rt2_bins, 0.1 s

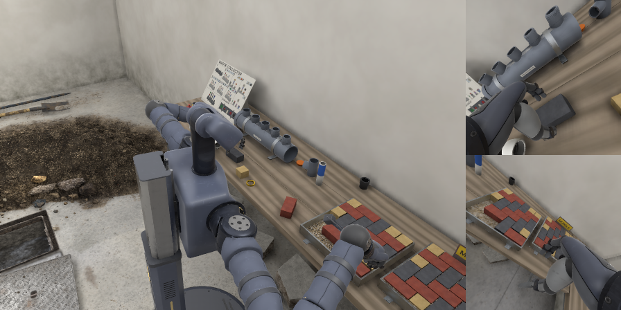R 410 -380 1011, 0 0 -100, 98 20 0, 55, tips 15 12 125, 24 82 125, 6 81 126, -10 40 66, -22 39 60. L 397 577 837, 0 0 -100, -96 -28 0, 66, tips 15 -6 124, 24 -87 125, 6 -87 125, -10 -41 66, -21 -39 60. Base. Camera -215 -871 1875, 32 76 -56, 93 -37 2

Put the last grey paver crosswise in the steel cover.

0 128 128 128 128 128 128 110 128 128 128 128 128 128 128 128 128 128 128 128 128 128 128 127 128 124 128 128 126 130 128 122 128 128 134 128 128 134 128 128 128 128 128 128 128 128 128 128
